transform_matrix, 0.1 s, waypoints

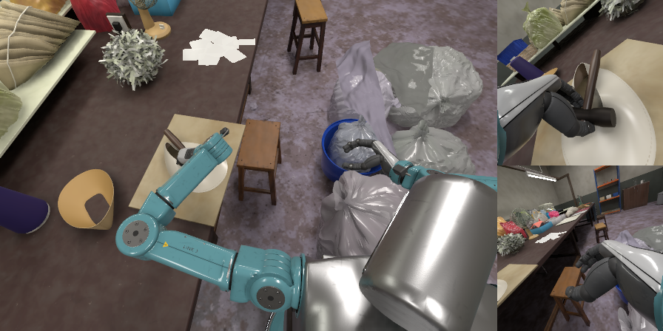R 551 58 131, 7 85 -53, 100 -8 0, 44, tips 15 17 124, 21 76 125, 4 76 125. L 503 549 47, 12 8 -99, 0 -100 -8, 36, tips 14 -15 124, 20 -63 125, 5 -68 126. Camera 121 248 785, 48 13 -87, 17 -98 -6
right matrix: 0.048 0.996 0.069 0.551 0.525 -0.084 0.847 0.058 0.850 -0.004 -0.527 0.131; gripper: 0.044; thumb: 0.015 0.017 0.124; index: 0.021 0.076 0.125; middle: 0.004 0.076 0.125
left matrix: 0.993 -0.004 0.115 0.503 -0.013 -0.997 0.078 0.549 0.114 -0.079 -0.990 0.047; gripper: 0.036; thumb: 0.014 -0.015 0.124; index: 0.020 -0.063 0.125; middle: 0.005 -0.068 0.126

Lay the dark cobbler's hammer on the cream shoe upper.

right matrix: 0.045 0.997 0.065 0.551 0.522 -0.079 0.849 0.058 0.852 -0.004 -0.524 0.131; thumb: 0.015 0.018 0.124; index: 0.021 0.077 0.125; middle: 0.004 0.075 0.125
left matrix: 0.993 -0.005 0.117 0.503 -0.014 -0.997 0.075 0.549 0.116 -0.076 -0.990 0.042; gripper: 0.022; thumb: 0.017 -0.050 0.115; index: 0.020 -0.043 0.118; middle: 0.004 -0.052 0.120
